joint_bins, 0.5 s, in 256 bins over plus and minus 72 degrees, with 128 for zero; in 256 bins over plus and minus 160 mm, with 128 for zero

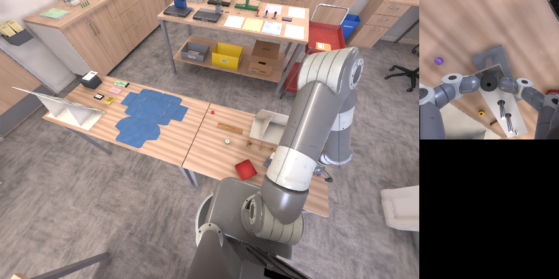R joints -7 47 -49 129 58 42 121, 380 -240 916, 0 1 -100, -68 73 0, 24, tips 0 -25 158, 30 112 167, 0 22 160, -30 111 168. Torso joints 872. Base. Camera 2 176 1723, 45 15 -88, 31 -95 0

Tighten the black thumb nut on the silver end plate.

148 116 151 128 109 110 46 44 128 128 128 128 134 124 128 129 128 128 134 123 128 128 128 128
